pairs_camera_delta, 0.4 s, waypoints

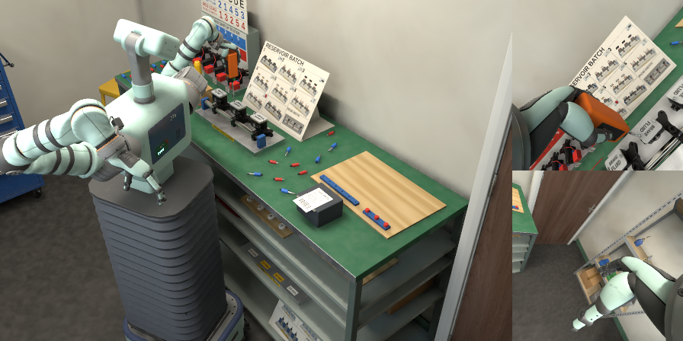R -253 51 1240, 5 79 60, 88 25 -40, 81, tips 13 -10 103, 18 89 104, 3 90 105. L -101 -435 2236, 5 79 61, -84 36 -41, 35, tips 10 -15 104, 21 -63 105, 6 -63 106. Base. Camera 1284, -4 -80 -60

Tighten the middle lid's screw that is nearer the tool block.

R: position x=+0 y=+0 z=+0 | L: position x=+1 y=+1 z=-4 grip=-15 thumb thumb_x=+7 thumb_y=-42 thumb_z=-18 index index_x=-3 index_y=+21 index_z=-7 middle middle_x=-1 middle_y=+23 middle_z=-10 | base forward=+0 left=+0 turn_left=+0.0
